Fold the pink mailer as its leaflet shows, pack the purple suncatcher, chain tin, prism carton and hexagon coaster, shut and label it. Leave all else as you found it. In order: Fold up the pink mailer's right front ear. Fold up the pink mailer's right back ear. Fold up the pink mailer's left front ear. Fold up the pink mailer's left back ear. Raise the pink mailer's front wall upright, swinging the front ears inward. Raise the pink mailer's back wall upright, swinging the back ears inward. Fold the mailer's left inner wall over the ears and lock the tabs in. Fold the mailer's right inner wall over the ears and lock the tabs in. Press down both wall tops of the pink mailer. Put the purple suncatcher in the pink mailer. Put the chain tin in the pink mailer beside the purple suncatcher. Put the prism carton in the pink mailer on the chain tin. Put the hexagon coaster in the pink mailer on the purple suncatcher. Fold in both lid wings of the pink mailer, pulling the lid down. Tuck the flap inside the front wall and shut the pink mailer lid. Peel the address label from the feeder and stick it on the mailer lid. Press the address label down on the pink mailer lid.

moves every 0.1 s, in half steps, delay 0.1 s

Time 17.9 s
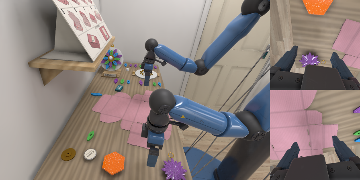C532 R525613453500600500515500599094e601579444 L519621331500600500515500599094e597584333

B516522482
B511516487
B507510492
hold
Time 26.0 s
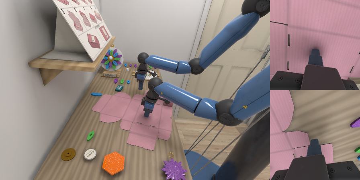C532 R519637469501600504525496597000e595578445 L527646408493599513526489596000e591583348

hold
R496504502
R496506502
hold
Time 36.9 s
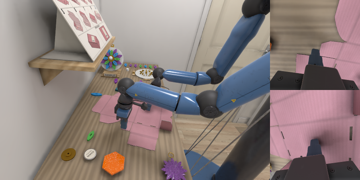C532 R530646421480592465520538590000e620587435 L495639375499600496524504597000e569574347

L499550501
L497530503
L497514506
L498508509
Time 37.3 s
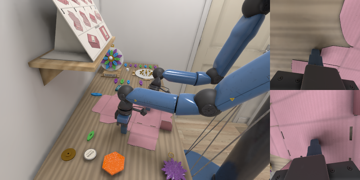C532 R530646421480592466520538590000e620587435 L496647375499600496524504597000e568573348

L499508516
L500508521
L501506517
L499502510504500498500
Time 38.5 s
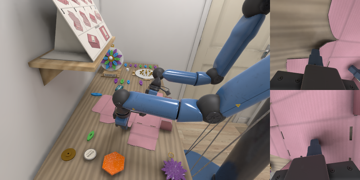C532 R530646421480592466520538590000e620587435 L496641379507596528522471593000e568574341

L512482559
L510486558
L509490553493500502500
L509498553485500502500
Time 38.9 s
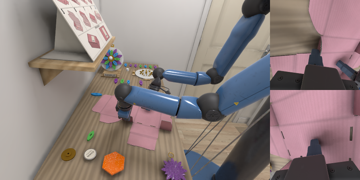C532 R530646421480592465520538590000e620587435 L499636390508594533522466591000e569574343

L509510553480500504500
L507522549479500505500
L506532541479500505500
L503536532480500504500
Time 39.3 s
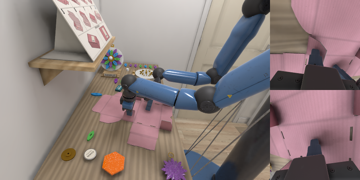C532 R530646421480592465520538590000e620587435 L502638401504598519523481595000e569572351

L500536521485500502500
L498532514489500501500
L497520506494500500500
L501506501
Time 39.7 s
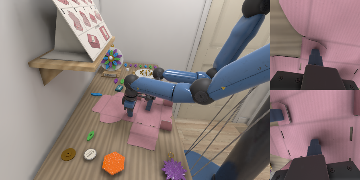C532 R530646421480592465520538590000e620587435 L503645405502600508523492597000e566568359

L524494494499500501500
L552482487499502501500
L567478482499512504500
L571480481499524504500
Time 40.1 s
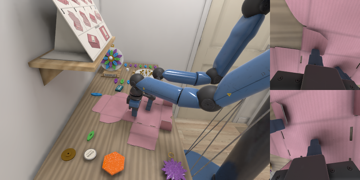C532 R530646421480592465520538590000e620587435 L511642403501600507525493597000e573574355

L568486481497538503500
L561492483496550504500
L559496485497556506500
L557498484499556504500
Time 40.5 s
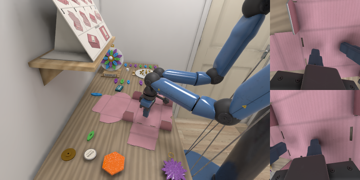C532 R530646421480592465520538590000e620587435 L528638399497600506558497581000e591583346

L557500484497554506500
L559500485495554506500
L559502485495556506500
L559504485495554506500
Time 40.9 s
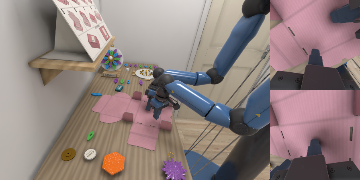C532 R530646421480592465520538590000e620587435 L540638396495600505584502555000e600586341

L560506487495554506500
L560508487495554506500
L560508487493554507500
L560508487493554507500
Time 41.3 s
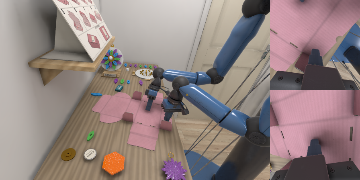C532 R530646421480592465520538590000e620587435 L554639392490599503598509516000e610588332

L556508480493552507500
L544510469493546505500
L516510452496528502500
L488508441499512501500
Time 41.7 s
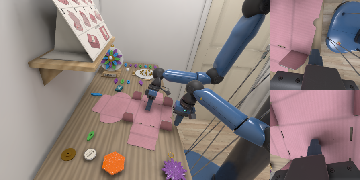C532 R530646421480592465520538590000e620587435 L565640385486599503596514478000e621587319

L482504460
hold
hold
hold
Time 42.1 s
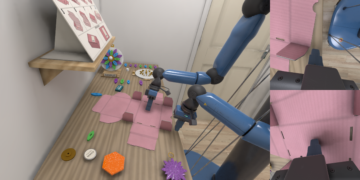C532 R530646421480592466520538590000e620587435 L564640380485599503596515476000e623587317

hold
hold
L492504500
L489504501
hold
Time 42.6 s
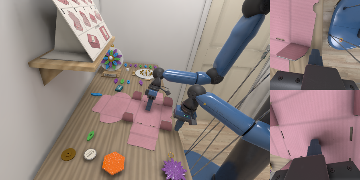C532 R530646421480592466520538590000e620587435 L563641380485599503596515477000e623587318

hold
hold
L486498506500500497500
L475492510
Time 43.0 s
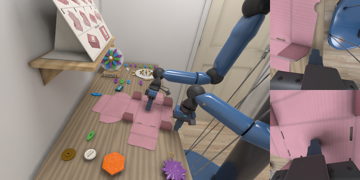C532 R530646421480592466520538590000e620587435 L562640380486599503596514476000e622587319

L472484510
L473478506
L466474507
L459474509
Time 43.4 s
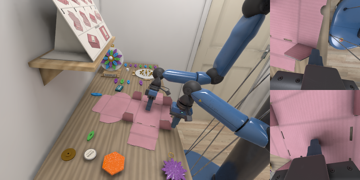C532 R530646421480592466520538590000e620587435 L558636382487599503596513476000e619588323

L452476511
L447482514
L445490513
L455498514500502500510
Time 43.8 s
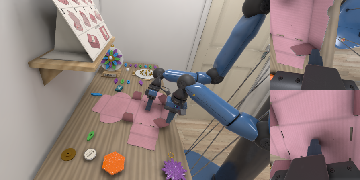C532 R530646421479592466520538590000e620587435 L550630383487599503596513476000e615588327

L490498518
L525496526501500501528
L542502535
L540510539502500504540
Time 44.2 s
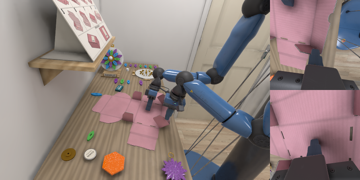C532 R530646421480592466520538590000e620587435 L553629389486599503596514476008e613588329

L531526541503500505539
L520540537502500504500
L507552522
L489558509
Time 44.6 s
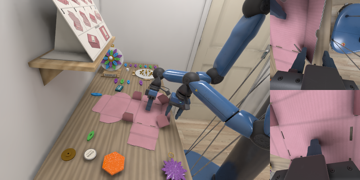C532 R530646421479592466520538590000e620587435 L559634396482598504595519476046e613588329

L469542502500500500500
L455508508503500505500
L458480511503500511500
L458470511505500515500
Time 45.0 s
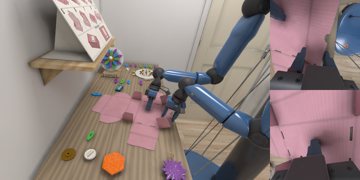C532 R530646421480592466520538590000e620587435 L554639397480598504595521476048e613588330

L455472511505500515500
L452476511504500514500
L451486513
L455500511
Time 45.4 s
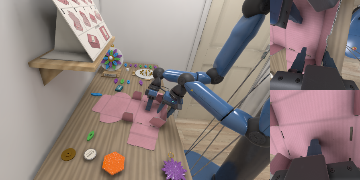C532 R530646421480592466520538590000e620587435 L545633400470595507592531477047e610588333

L469520507501500499500
L483536504498498493500
L490538502495498482500
L490534502494500473500
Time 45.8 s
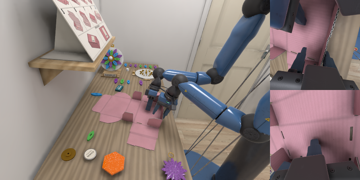C532 R530646421480592466520538590000e620587435 L542637400474596506594526477047e608587335

L490530502493500469500
L493530502493500469500
L494534500496500478500
L497536497496500486500
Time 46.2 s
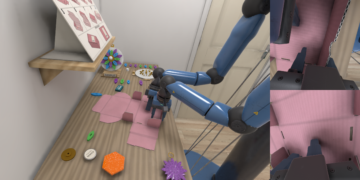C532 R530646421480592466520538590000e620587435 L541644401496600501597505476047e600586342

L500536494
R507532495 L500532494498500496500
R503518497 L503536494
R499498501504496496510
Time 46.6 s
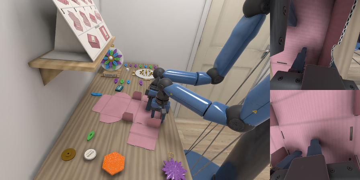C532 R530646421479592466520538590000e620587435 L542646400498600501597502476047e598585344

R500468518515482498508
R501442538528466501514
R498430547534458504500
R494434548536454505519
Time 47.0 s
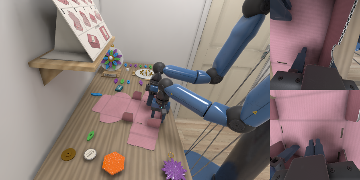C532 R531637426484596476503524597006e619587435 L542647400497600501597503476047e599585343

R486454546531450504500
R477476538524446503527
R469492534520444502500
R466500532517444502513
